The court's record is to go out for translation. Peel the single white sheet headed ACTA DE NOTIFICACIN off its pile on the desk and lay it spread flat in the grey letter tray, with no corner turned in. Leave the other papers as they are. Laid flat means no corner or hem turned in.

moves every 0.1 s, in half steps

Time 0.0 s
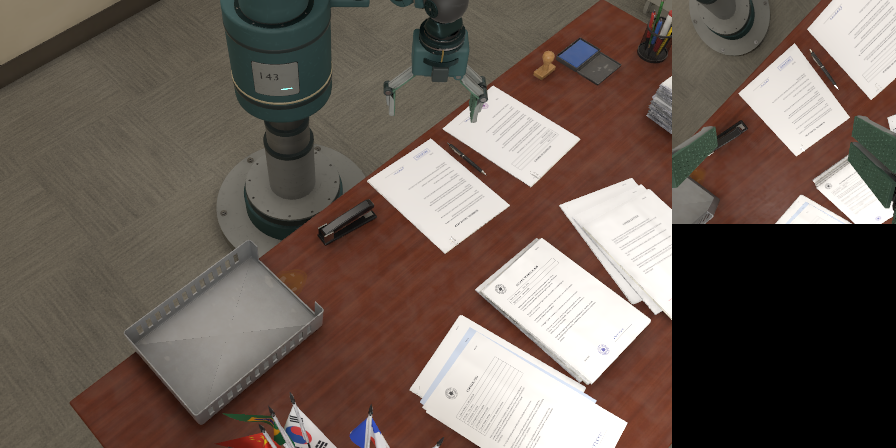C555 R550816545500600500600500497164e473642638

R500500500500500500481
R507500491500502496500
R518502477499508492461
R530504459498514486500
R541506443498518479460
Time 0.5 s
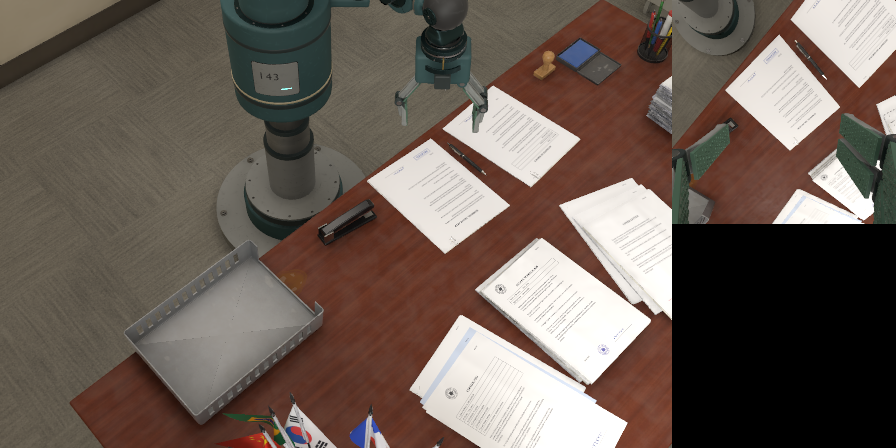C555 R555816538508600499599492489130e475642635

R549506431496522476466
R555506429495524472467
R555506429492524471500
R555508429490524472475
R556508428488524472500
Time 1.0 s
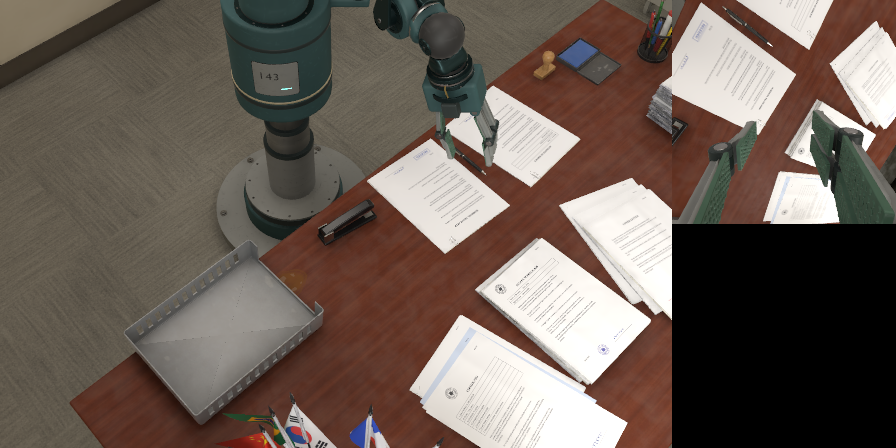C555 R570819519531595490589468469068e480645624

R556508428486524473474
R557506430486524473500
R557506430485526474474
R557508430483526475500
R558508432483524475500
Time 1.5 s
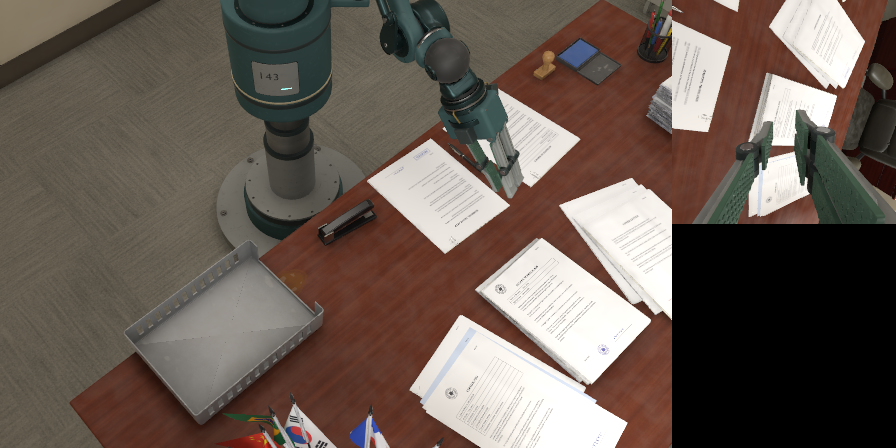C555 R586821499547584471570445455030e487650613

R558510432481524476500
R558508432479524476500
R554508438482522479500
R545506448484520483500
R537504460486516487500
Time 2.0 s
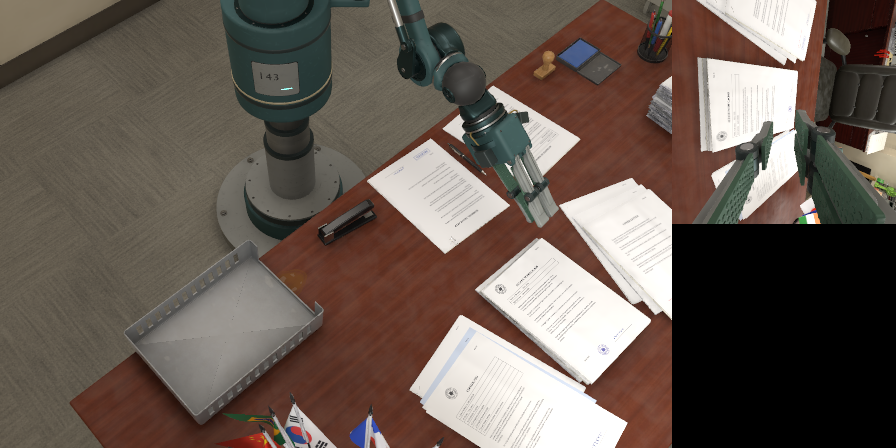C555 R601823483553568450549427452030e498657602

R526504469489512489500
R515502483493506494500
R507500495
hold
hold
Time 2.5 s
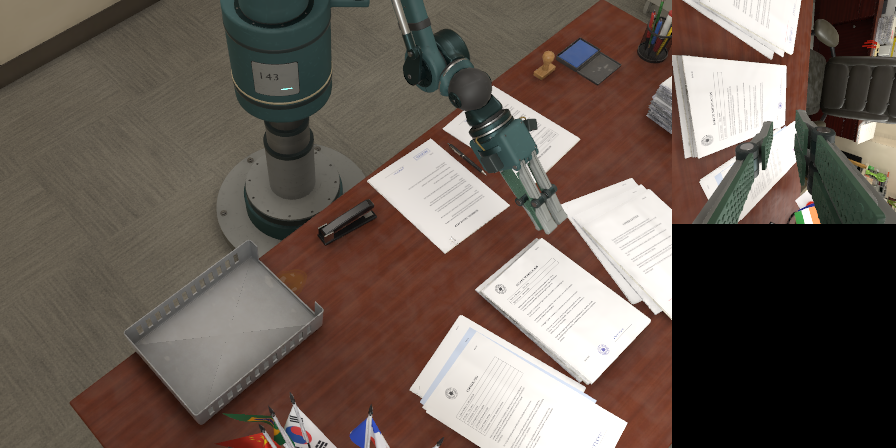C555 R603824479553565445544424453030e502660599

hold
R500504500
R500512500e502512499
R500524500e501526502
R500536500e499538503
R500544500e504544498
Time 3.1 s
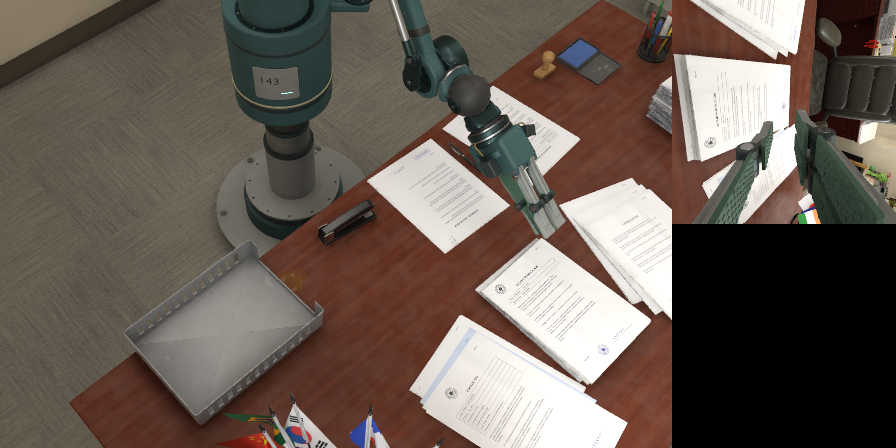C555 R603829479553565445544424453030e502665599

R500552500e506548493
R500554500e508548492
R500548500e505544496
R500542500e502540499
R500536500e501538502
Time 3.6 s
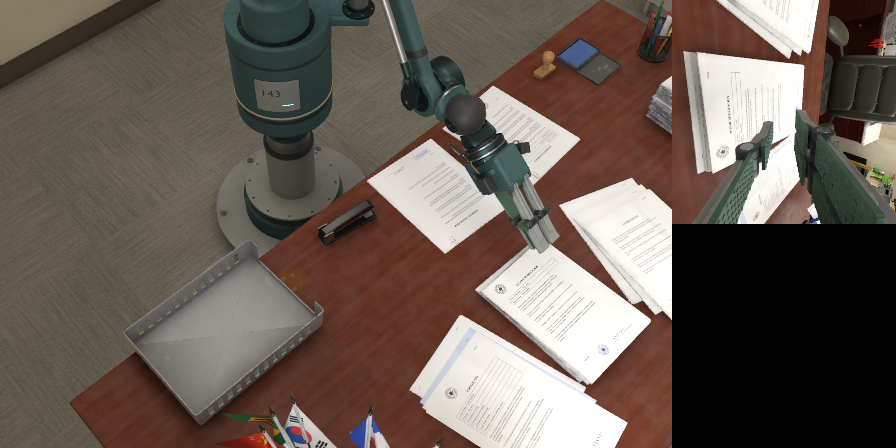C555 R603843479553564445544423453030e503678598

R500538500e499540503
R500542500e500544500
R501544497e500544500
R500542500e502542499
R500542500e502540499
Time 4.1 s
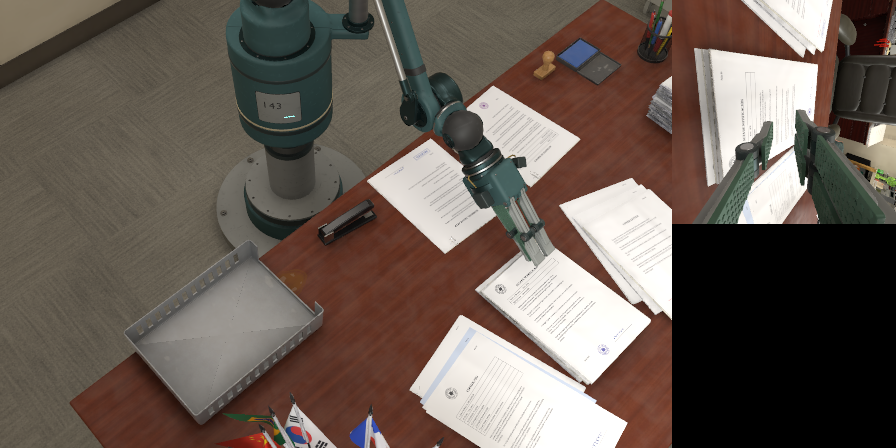C555 R603854479553564445544423453030e503690598

R500538500e501538502
R500536500e499538503
R498536501e498540505
R500534500e496538506
R500524500e496530506
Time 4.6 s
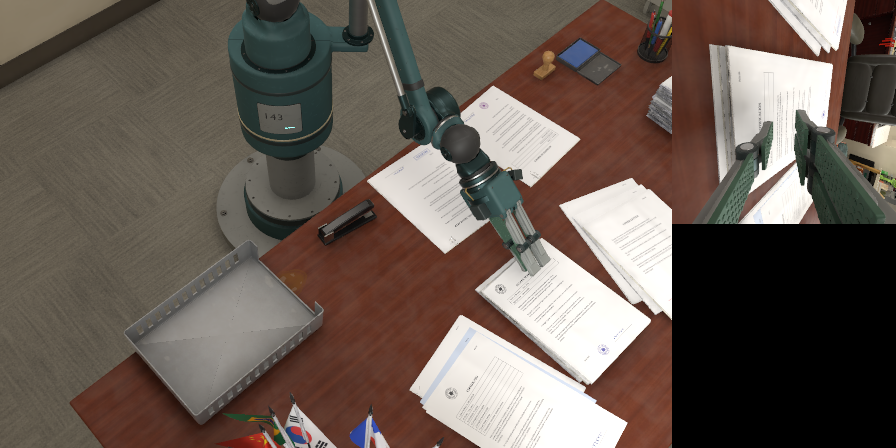C555 R603865479553564445544424453030e503701599

R500512500
hold
hold
hold
hold
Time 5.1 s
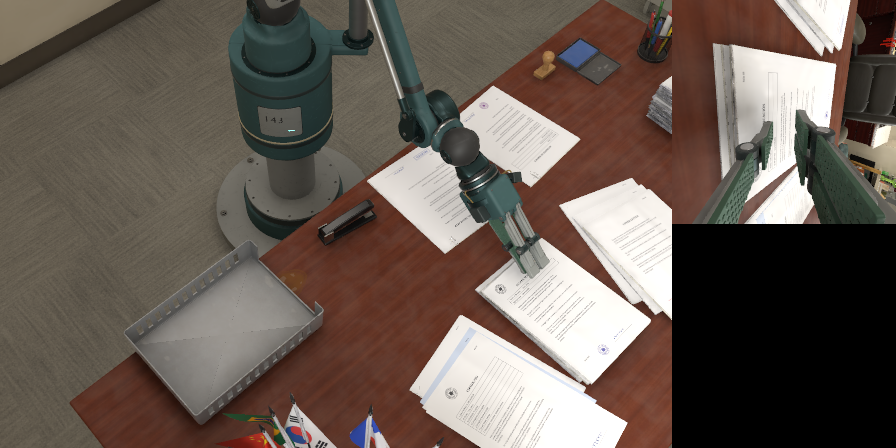C555 R603866479553564445544424453030e502702599

R503506497
R506510493
R507516491
R504518494
R501518497
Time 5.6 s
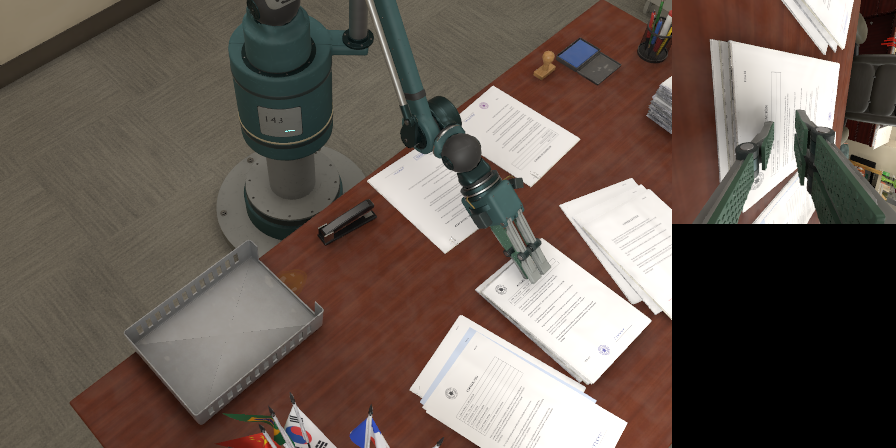C555 R604869478553564445544423453029e504704597

R497512503
R492508508
R488504514
R484502518
R482500519
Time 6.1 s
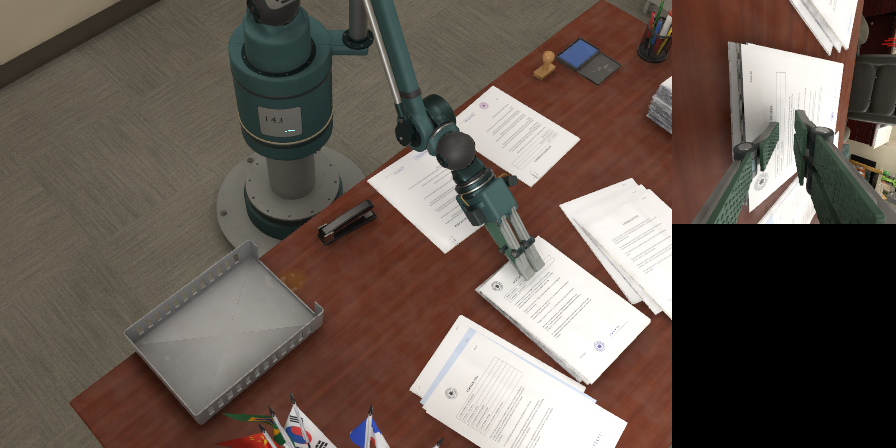C555 R601871481553564445544423454028e504704597

R484500518
R488500514
R492494508
R495488504
R497484503
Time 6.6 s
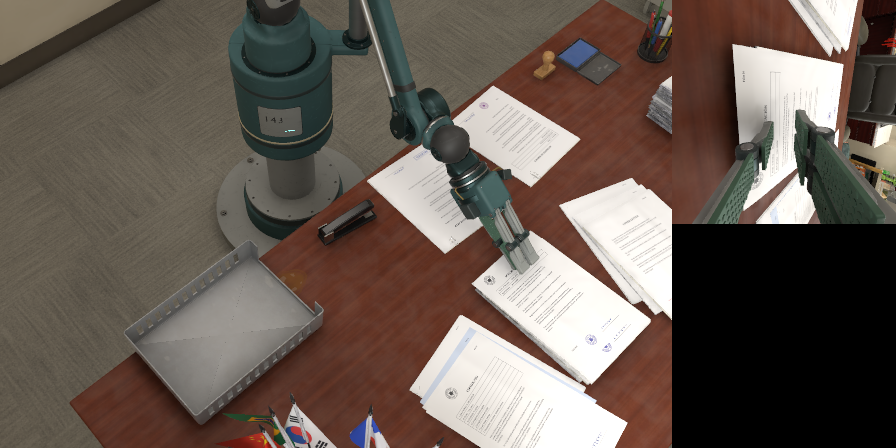C555 R599869484553564445544424453030e502702600

R494484507
R482490519
R469496530
R461502541
R461510541
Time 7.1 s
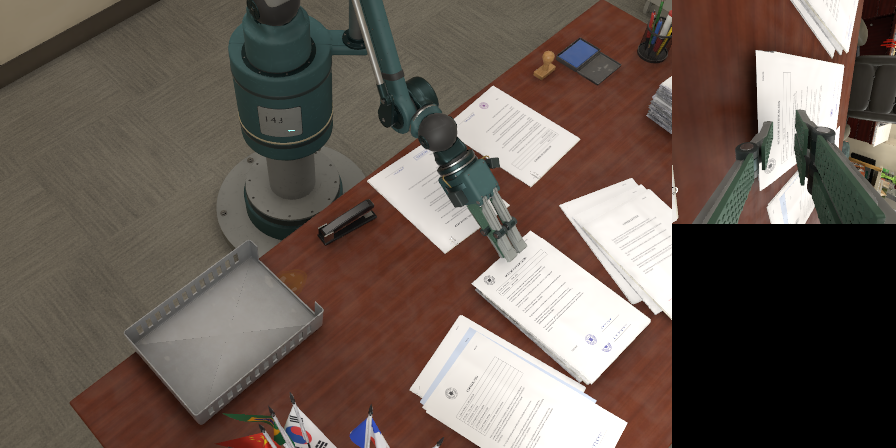C555 R591867491553564445544423453030e497698605

R473524529
R485534515
R493536505
R496530502
R498518501
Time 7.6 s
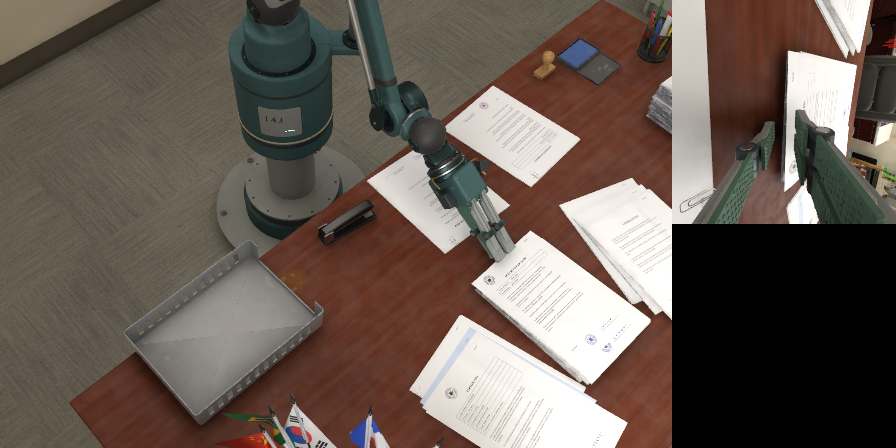C555 R588875495553564444544423454029e500701601

hold
hold
hold
R512498486
R521496478
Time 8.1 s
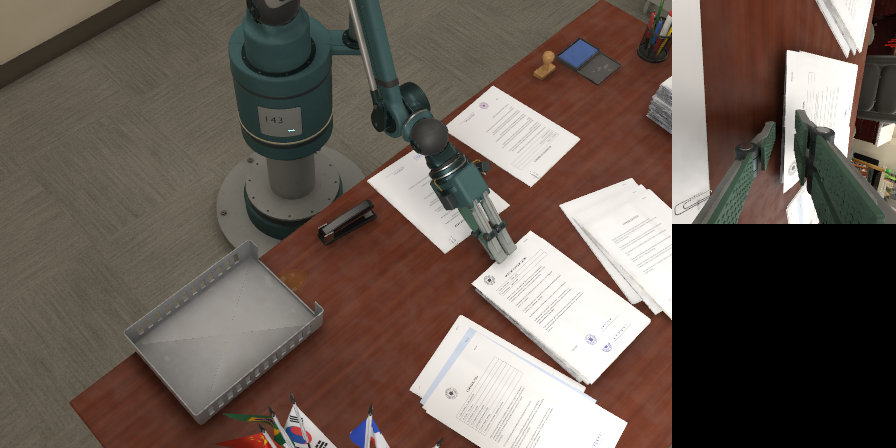C555 R589875493553565445544424453029e500701600

R524496475
R521496478
R513492486
R507486495
R502482499
